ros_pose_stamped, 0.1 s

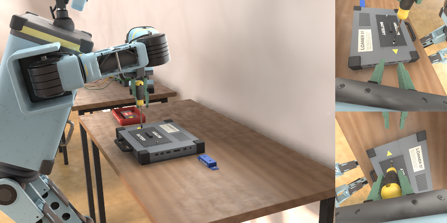R 357 154 203, -1 5 -100, 99 10 -1, 33. L 381 279 118, -11 -76 -64, -99 15 -1, 30. Base. Camera 172 -1446 584, 18 94 -28, 98 -20 -5
right_pose: {position: {x: 0.3574, y: 0.1545, z: 0.2030}, orientation: {x: -0.669, y: -0.743, z: -0.014, w: 0.019}}
right_gripper: {position: 0.0326}
left_pose: {position: {x: 0.3811, y: 0.2793, z: 0.1184}, orientation: {x: 0.588, y: -0.690, z: 0.276, w: 0.318}}
left_gripper: {position: 0.0301}
base: {forward: 0.0000, left: 0.0000, turn_left: 0.000}

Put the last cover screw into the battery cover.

right_pose: {position: {x: 0.3582, y: 0.1546, z: 0.2000}, orientation: {x: -0.829, y: -0.559, z: -0.015, w: 0.018}}
right_gripper: {position: 0.0002}
left_pose: {position: {x: 0.3813, y: 0.2794, z: 0.1186}, orientation: {x: 0.588, y: -0.690, z: 0.277, w: 0.318}}
